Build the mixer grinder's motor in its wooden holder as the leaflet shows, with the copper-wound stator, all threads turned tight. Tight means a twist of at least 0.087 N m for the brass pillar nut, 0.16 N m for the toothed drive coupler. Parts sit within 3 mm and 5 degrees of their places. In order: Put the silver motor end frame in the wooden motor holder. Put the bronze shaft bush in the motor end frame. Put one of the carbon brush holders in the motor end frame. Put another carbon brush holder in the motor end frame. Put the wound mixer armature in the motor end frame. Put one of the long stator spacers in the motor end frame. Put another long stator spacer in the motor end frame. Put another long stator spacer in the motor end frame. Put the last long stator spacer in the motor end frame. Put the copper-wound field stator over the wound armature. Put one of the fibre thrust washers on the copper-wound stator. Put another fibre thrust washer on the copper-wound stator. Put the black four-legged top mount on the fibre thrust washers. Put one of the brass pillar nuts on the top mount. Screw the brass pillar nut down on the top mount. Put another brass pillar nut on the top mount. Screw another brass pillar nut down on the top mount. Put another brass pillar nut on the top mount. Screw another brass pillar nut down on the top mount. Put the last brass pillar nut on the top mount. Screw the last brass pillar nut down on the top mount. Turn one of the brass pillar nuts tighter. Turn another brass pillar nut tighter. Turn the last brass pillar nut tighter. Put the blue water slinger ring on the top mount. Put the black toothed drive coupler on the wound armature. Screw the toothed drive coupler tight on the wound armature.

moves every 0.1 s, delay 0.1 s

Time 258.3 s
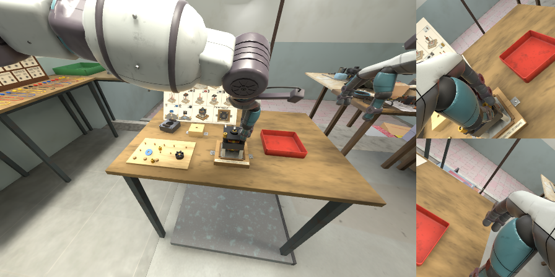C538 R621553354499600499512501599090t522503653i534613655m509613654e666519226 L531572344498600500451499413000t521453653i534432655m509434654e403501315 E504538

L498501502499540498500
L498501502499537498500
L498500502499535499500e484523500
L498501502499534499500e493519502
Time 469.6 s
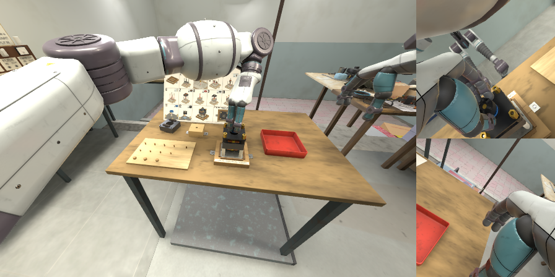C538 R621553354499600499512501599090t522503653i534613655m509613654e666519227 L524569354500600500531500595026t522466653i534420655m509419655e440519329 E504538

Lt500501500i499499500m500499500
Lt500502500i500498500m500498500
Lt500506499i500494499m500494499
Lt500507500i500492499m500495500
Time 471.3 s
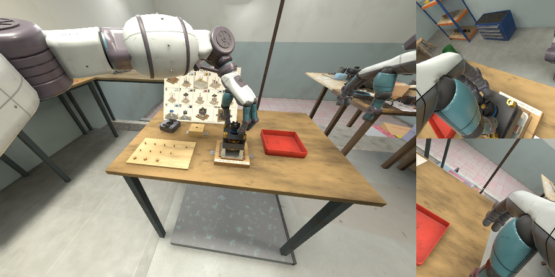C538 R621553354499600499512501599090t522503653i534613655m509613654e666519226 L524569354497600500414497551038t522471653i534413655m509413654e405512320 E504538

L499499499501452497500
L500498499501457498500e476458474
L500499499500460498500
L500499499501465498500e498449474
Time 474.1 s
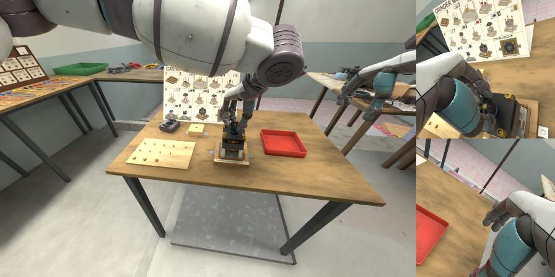C538 R621553355499600499512501599090t522503653i534613655m509613654e666519226 L524569354499600500532500405025t522465653i534418655m509421654e420490316 E504538

L497500500500556499500t501489498i499509498m500506498e436529493
L499499499500552498500t500487497i499510498m499506498
L500499499499548498500e452527491
L499499499499544498500t500487496
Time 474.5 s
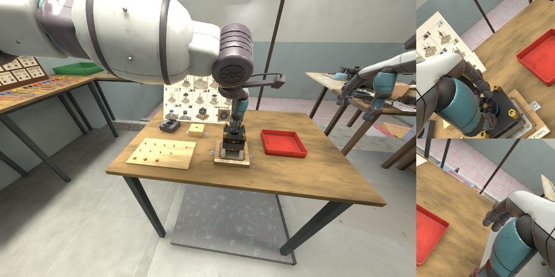C538 R621553354499600499512501599090t522503653i534613655m509613654e666519226 L524569353498600500457499410024t522464653i534419655m508421654e398501313 E504538

L499499499499540498500i498510497e472524495
L499499500499537498500
L499499500499536498500e487522500
L499499500499536499500
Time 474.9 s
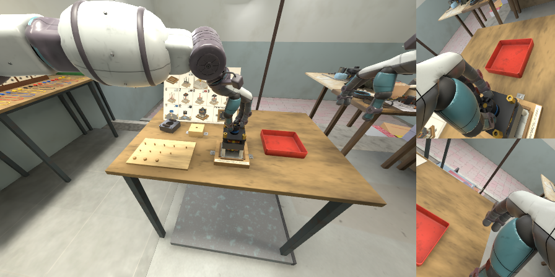C538 R621553354499600499512501599090t522503653i534613655m509613654e666519226 L523569354499600501416499446023t522464653i534419655m508421654e389511312 E504538

L499499499499536499500
L499499500499537499500
L499499500499538500500e513531513
L500499500499540500500
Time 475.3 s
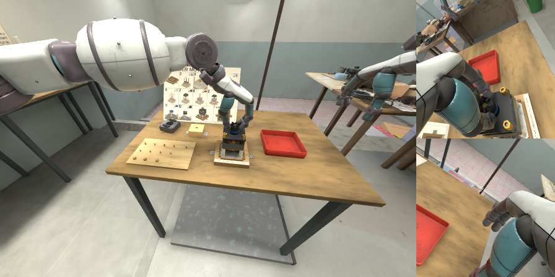C538 R621554355499600499512501599090t522503653i534613655m509613654e666519226 L524569354500600501400500497023t522464652i534419655m508421654e392523316 E504538

L500499500499543501500t500489497m501507497e530522517
L500499500498547501500
L500499500499551501500e549515520
L500499500499554501500e557507519
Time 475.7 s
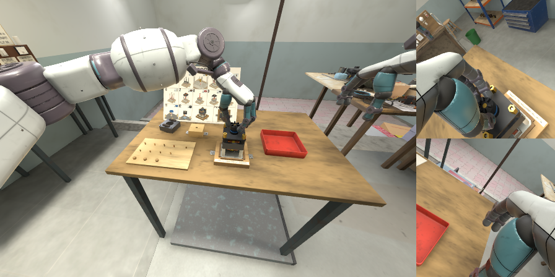C538 R621553354500600499512501599090t522503653i534613655m509613654e666519226 L524569354501600500421500561023t521464652i534419655m509421654e407533324 E504538

L500499500500556501500e560496516
L500499500500557501500e560491512
L500499500501553502500
L501499500501547502500e545487504
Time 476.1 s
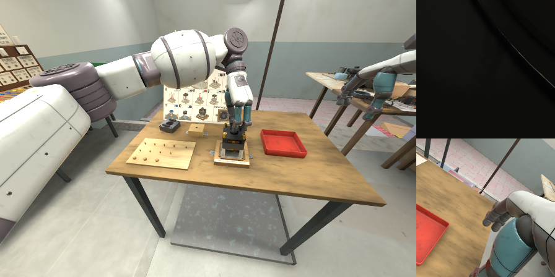C538 R621553355499600499512501599090t522503653i534613655m509613654e666519226 L524569354502600499489501599024t521464652i534420654m509421654e429532329 E504538

L501499499501542502500t501489497i499508498m500506498e537461499
L500498500501529502500t500495499i499503499m500502499e524453495
L499498500501513502500t499500500i500499500m500499500
Lm500499500
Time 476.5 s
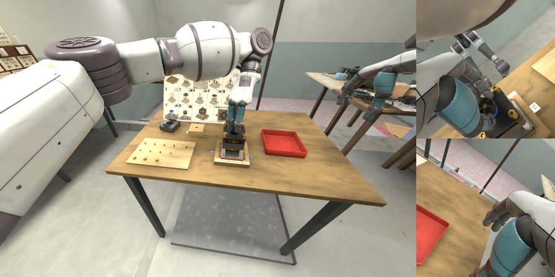C538 R621553355499600499512501599090t522503653i534613655m509613654e666519227 L524569354500600499532501595025t521466653i534419655m509421654e440519329 E504538

Lt500500499i500499500m500499500
Lt500500499i500499500m500499500
Lt500502500i500498500m500498500
Lt500504500i500496500m500495500
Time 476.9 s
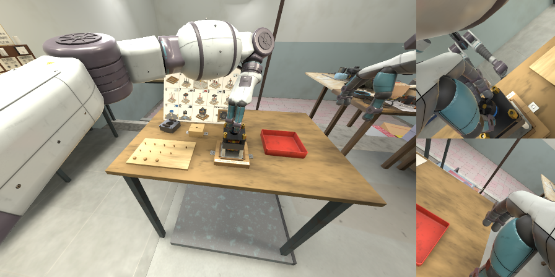C538 R621553354499600499512501599090t522503653i534613655m509613654e666519226 L524569354500600499532501595029t520467652i534417655m509419654e440519328 E504538

Lt500504501
Lt501503500
Lt501501500i500498500m500498500
Lt501500500
hold
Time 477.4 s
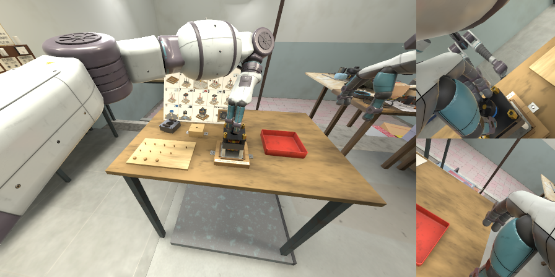C538 R621553354499600499512501599090t522503653i534613655m509613654e666519226 L524569354500600500531501595037t521471653i534413655m509413654e440519328 E504538

Lm500499500
hold
L500500500500499500500
L500500500501483500500
L500500500501461500500e470500498
L498500500500447500500e453497494
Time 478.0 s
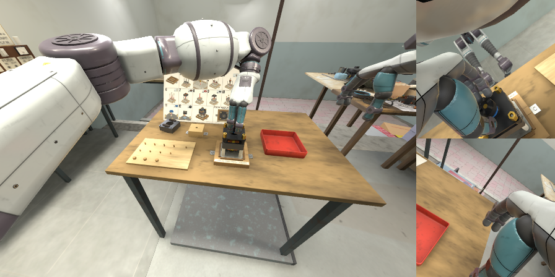C538 R621554355499600499512501599090t522503653i534613655m509613654e666519226 L524569354499600501506499600038t521471653i534413655m509413654e434519328 E504538

L497499499499443499500e444495491
L498500499500442498500e440493487
L499499499500442498500
L499498499500444498500e442483478
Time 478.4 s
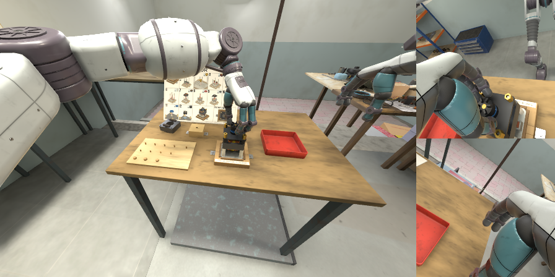C538 R621553355499600499512501599090t522503653i534613655m509613654e666519226 L524570354497600501430498571038t521471653i534413655m509413654e412516323 E504538

L499498499500446498500
L500498499500450498500e460468474
L500499499501455497500
L500499499501459498500e482453473
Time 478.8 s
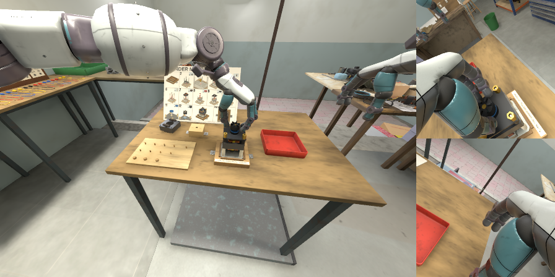C538 R621553354499600499512501599090t522503653i534613655m509613654e666519226 L524569354498600499400498506038t521471653i534413655m509413654e397502313 E504538

L500499499501464498500
L500498499501469499500e506447475
L500500499501473499500
L500499499501474500500
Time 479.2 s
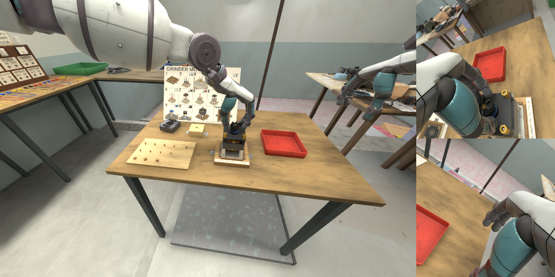C538 R621553354499600499512501599090t522503653i534613655m509613654e666519226 L524569354499600499408499460038t521471653i534413655m509413654e399481303 E504538

L500499499501474500500e522457480
L500499499501473500500e515476489
L499500500501473500500e509490496
L499501501501473501500e510495500
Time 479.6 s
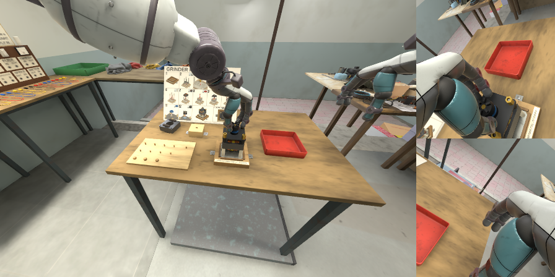C538 R621553355499600499512501599090t522503653i534613655m509613654e666519227 L523569354500600499431499428038t521471653i534413655m509413654e405471299 E504538

L500500501501472501500e510499504
L501500500501466501500e512509513
L501499500501459501500e517517520
L501500500501453501500e530513520
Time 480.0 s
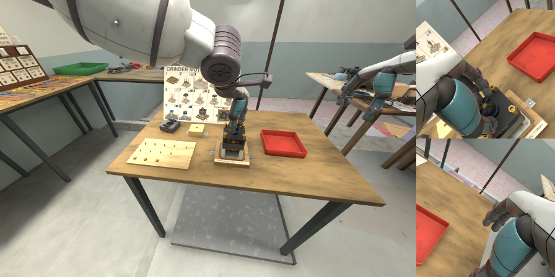C538 R621553355499600499512501599090t522503653i534613655m509613654e666519227 L524569354500600499473499404038t521471653i534413655m509413654e410474303 E504538

L501500501500450501500e537518524
L502500500500448501500t500498500i500503500m500502500e539534532
L501501500500445502500t500496500i500505500m500504500e546534531
L500501500500452503500i500505500m500504500
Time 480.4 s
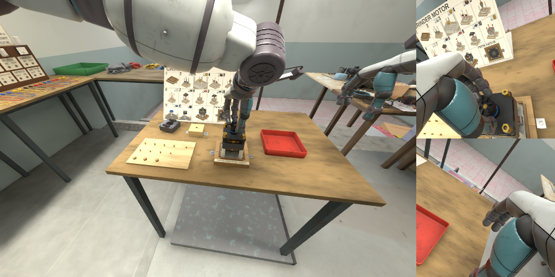C538 R621553354500600499512501599090t522503653i534613655m509613654e666519226 L524569354502600499547498412034t521469653i534415655m509414654e424485314 E504538

L502499499500473503500t500497500i500505500m500504500
L501499498500491502500t500502500i500505500m500504500
Li500502500m500504500
L499500500i499500499m500505500
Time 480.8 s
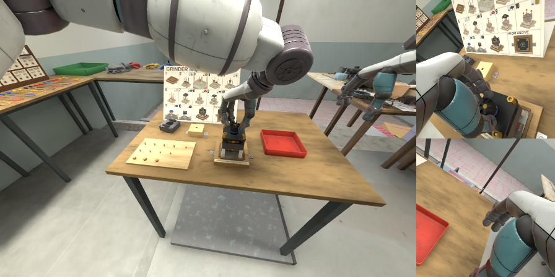C538 R621553355499600499512501599090t522503653i534613655m509613654e666519227 L524569353500600500567499425029t521469653i534419655m509419654e432486316 E504538

Li499500499m500505500
L501500500500509501500m500505500
L500500499500530500500t501496500i500503500m500501499
L499500499500548499500t501489498i499507499m500504498e446524501
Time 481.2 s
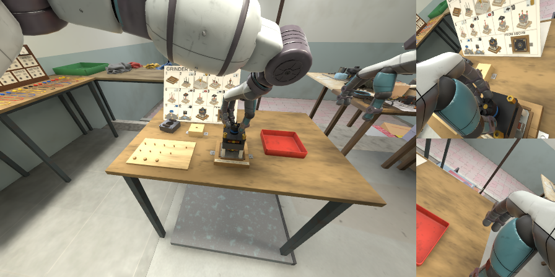C538 R621553355499600499512501599090t522503653i534613655m509613654e666519226 L524569354499600499551500414029t521469653i534418654m509422655e427487316 E504538

L498500499500556499500t502484497i499510498m500506497
L498501500500556499500m500507497e437529494
L499500499500553498500t501486497i499511497m500507497
L499500499500549498500e450526490
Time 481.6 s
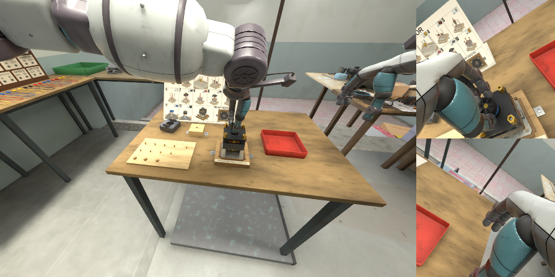C538 R621553355499600499512501599090t522503653i534613655m509613654e666519226 L524569354498600500475499403024t522465653i534419655m509423654e403499314 E504538

L499500499500545498500
L499499499499540498500
L499499499499538498500e479523497
L499500499499537498500
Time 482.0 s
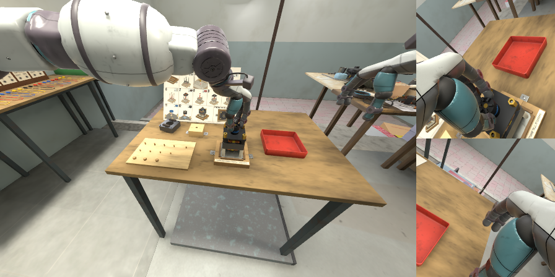C538 R621553354499600499512501599090t522503653i534613655m509613654e666519226 L524569354499600500424499435024t521465653i534419655m509422654e391508312 E504538

L499500499499536499500
L499499499499536499500
L499500499499537499500e505528510
L499500499499538500500
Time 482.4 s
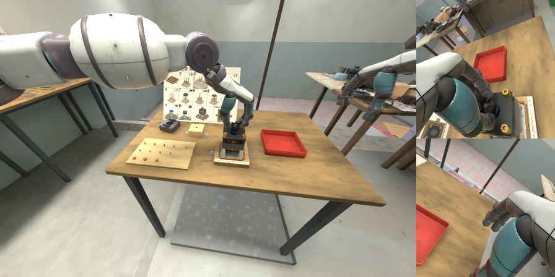C538 R621553354499600499512501599090t522503653i534613655m509613654e666519226 L524569354500600501402500482024t521465653i534419655m509422654e390519315 E504538

L499499499499539500500
L499500499499543500500e528527517
L499500500499547500500
L499500500499551501500e548516520
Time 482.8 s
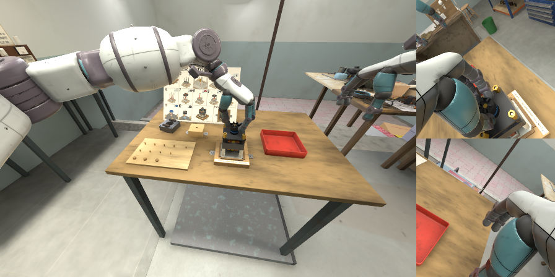C538 R621553354500600499512501599090t522503653i534613655m509613654e666519226 L524569354501600501410500543024t520465652i534419655m509422654e401531321 E504538

L500500500499554501500e556508519
L500500500500556502500e560496516
L500500500500557502500t504487497m499508497e562492513
L500499500500554502500e557492509
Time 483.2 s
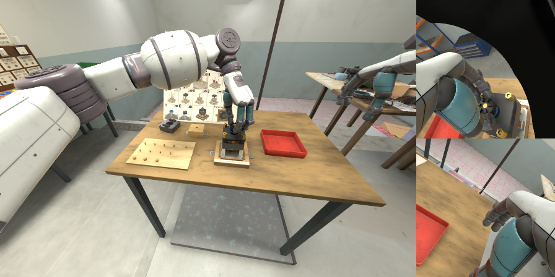C538 R621553355500600499512501599090t522503653i534613655m509613654e666519226 L524569354501600500469500595023t520465653i534420655m509422654e424532328 E504538

L501500500500548502500e546488504
L501500500501543501500t503487497e536465499
L500499500501530501500t501494499i499505499m500503499e522457495
L499498500501514502500t499500500i500500501m500499500
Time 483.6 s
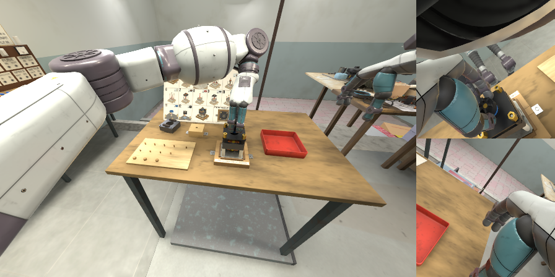C538 R621553355499600499512501599090t522503653i534613655m509613654e666519227 L524569354501600499529501596024t522466653i534420655m508423654e439521329 E504538

L498499501501503501500t499500500i500499500
Lt500500499m500499500
Li500499499m500499499
Lt501501500i500498500m500499500
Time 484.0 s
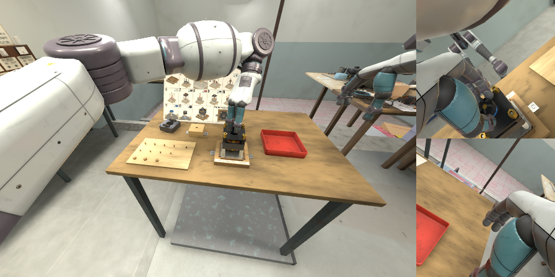C538 R621553354499600499512501599090t522503653i534613655m509613654e666519226 L524569354500600500531500595028t521467653i534418655m508420655e440520328 E504538

Lt501505500i500494500m500494499
Lt500506501i500495500m501491500
hold
Lt500501500i499499500m501497500
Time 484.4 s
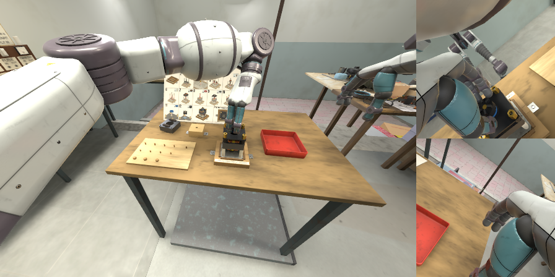C538 R621553355499600499512501599090t522503653i534613655m509613654e666519226 L524569354500600500531500595040t521472653i534413655m509412654e440520328 E504538

Lt500499500
hold
hold
L500500500500477500500e484499499
L500500500500454500500e464499497
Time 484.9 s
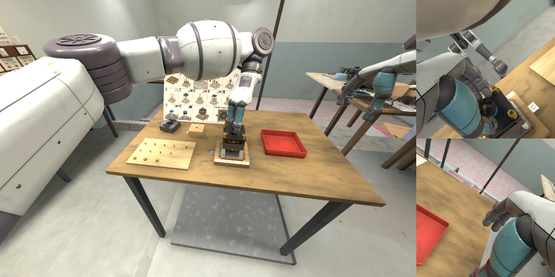C538 R621553355499600499512501599090t522503653i534613655m509613654e666519226 L524569354500600500520500598039t521472653i533412655m509412654e437519328 E504538

L497499500500443500500e450496494
L497500499500442499500
L499497499500442498500e439491485
L499499499500443498500
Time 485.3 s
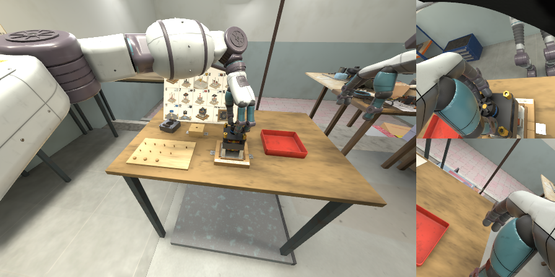C538 R621553354499600499512501599090t522503653i534613655m509613654e666519226 L524569354498600501441498581039t521472653i533412655m509412654e417517324 E504538

L499498499500444498500e444480477
L499499499500446497500e451472474
L499498499500452497500
L500499498500457498500e476461475
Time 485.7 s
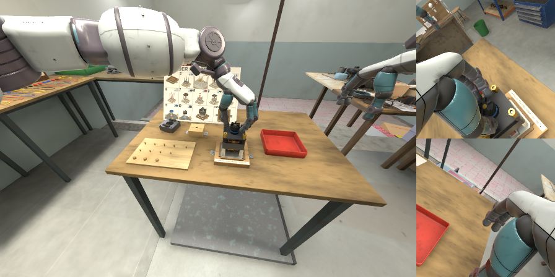C538 R621553355499600499512501599090t522503653i534613655m509613654e666519226 L524569354498600500401498517039t521472653i533413655m509412654e398506315 E504538

L500500499501460498500
L500499499501465498500e498447474
L500499499501470499500
L501499499501472500500
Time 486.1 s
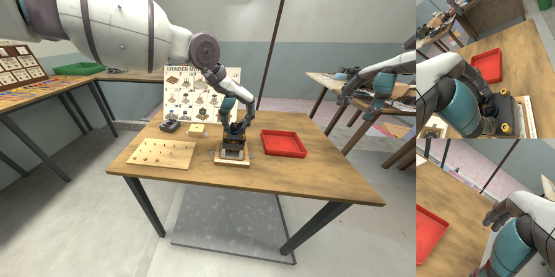C538 R621553355499600499512501599090t522503653i534613655m509613654e666519226 L524569354499600499406499466039t521472653i533413655m509412654e397485305 E504538

L500500499501473500500
L500499499501473500500e518465482
L499499499501474500500e510485492
L499500500500474500500e508494499
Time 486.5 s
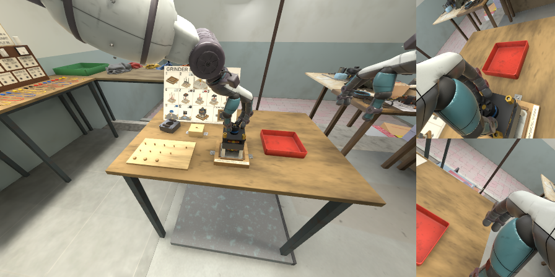C538 R621553354499600499512501599090t522503653i534613655m509613654e666519227 L524569353499600499426499433039t521472653i533413655m509412654e404471299 E504538

L500499501501474500500e510495501
L500500500501471501500e510503507
L501501500501463501500e513513515
L501500500500457501500e522516520
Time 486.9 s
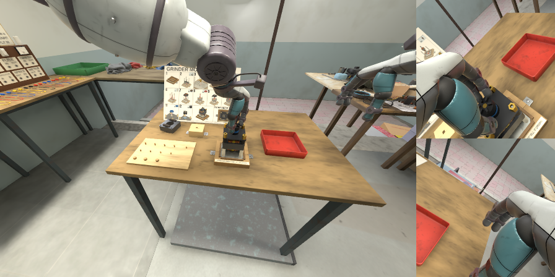C538 R621553355499600499512501599090t522503653i534613655m509613654e666519227 L524569354500600499463499407039t521472653i533413655m509412654e408473302 E504538

L501501501500452501500e533513521
L501500501501449501500e538522527
L501501499501447502500t500496500i500504500m500503500e540538534
L500501500500445502500t500495500i500505500m500504500
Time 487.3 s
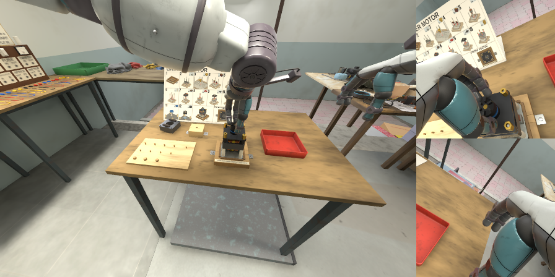C538 R621553355500600499512501599090t522503653i534613655m509613654e666519227 L524569354502600500534500406038t521471653i533413655m509413654e421483313 E504538

L501502500499458502500t500495500i500505500m500504500
L502499498500480503500t500496500i500505500m500504500
Lt500501500i500505500m500504500
L499499499500499501500i500502500m500504500
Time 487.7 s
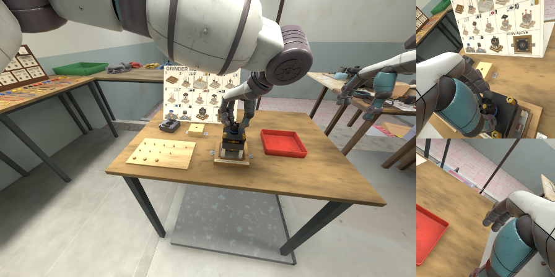C538 R621553354499600499512501599090t522503653i534613655m509613654e666519226 L524569353500600500566500425028t521467653i534419655m509418654e432485316 E504538

Lt500499500m500499500
Lt501492499i500504499m500501500
L501500500500515500500t501485497i499507498m499504498
L500500499500538500500t502483495i499509497m499507497e460515501
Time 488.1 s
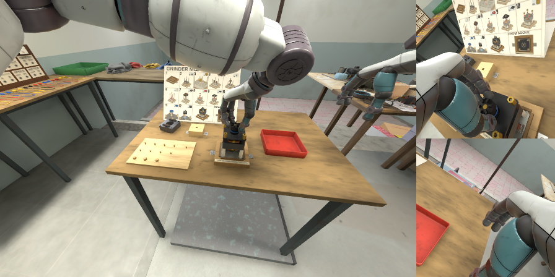C538 R621553354499600499512501599090t522503653i534613655m509613654e666519226 L524569354500600500561500421026t521466653i534420655m509419654e430486316 E504538

L497500499500552500500t502485496i499510497e440527501
L497500500500556499500t502485496i499511497m500507498
L498500500500555498500e437528492
L499499499500552498500
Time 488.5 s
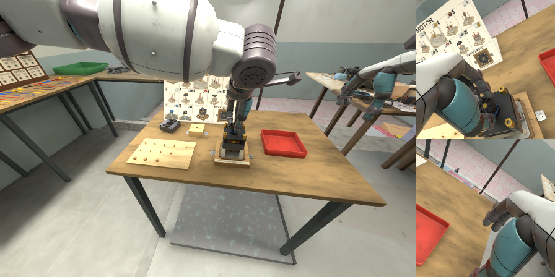C538 R621553354499600499512501599090t522503653i534613655m509613654e666519226 L524569353498600500488500401024t522465653i534420655m509420654e407496315 E504538

L499499499500548498500e454527491
L498500500500543498500
L499500500499539498500
L499500500499537499500e482521498
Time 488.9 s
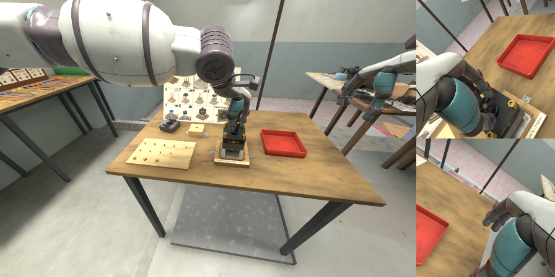C538 R621553354499600499512501599090t522503653i534613655m509613654e666519226 L524569353499600501430499428024t522464653i534420655m509420654e392507312 E504538

L499499500499536499500
L499499500499536499500e493535506
L499500500499536499500e501545511
L499500500498537499500
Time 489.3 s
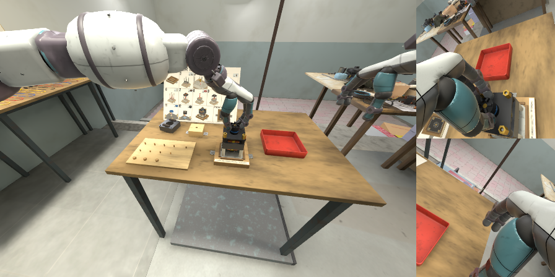C538 R621553354499600499512501599090t522503653i534613655m509613654e666519226 L523569354499600501404499473024t521464653i534420655m509420654e389520314 E504538

L500500500498538500500
L500500500499540500500
L500500500499544500500e533521517
L500500501499547500500
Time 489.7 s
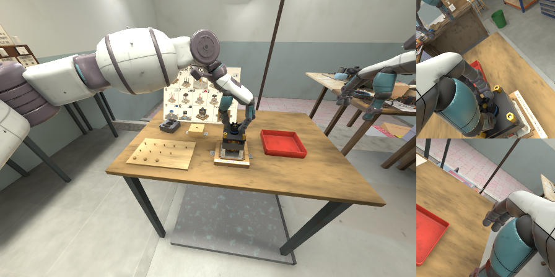C538 R621553355500600499512501599090t522503653i534613655m509613654e666519226 L524569354500600501405500532024t521464653i534420655m509420654e398532321 E504538

L500500501499550501500e550511519
L500500500500553501500e554503517
L501500500500555501500e559493515
L501499500500556501500
